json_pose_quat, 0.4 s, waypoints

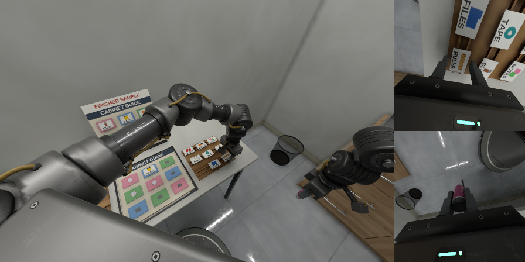R 410 -330 104, 0 0 -100, -71 71 0, 25. L 551 -28 22, 0 0 -100, 68 73 0, 49. Base. Head 16 47. Camera 127 22 639, 66 19 -73, 28 -96 0
{"right": {"position": [0.410, -0.330, 0.104], "rotation": [0.002, -0.384, 0.923, 0.000], "gripper": 0.025}, "left": {"position": [0.551, -0.028, 0.022], "rotation": [0.001, -0.365, -0.931, -0.001], "gripper": 0.049}, "base": [0.000, 0.000, 0.000], "head": [0.281, 0.819]}

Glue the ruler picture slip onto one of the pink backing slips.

{"right": {"position": [0.410, -0.330, 0.105], "gripper": 0.000}, "left": {"position": [0.551, -0.027, 0.022], "gripper": 0.033}}
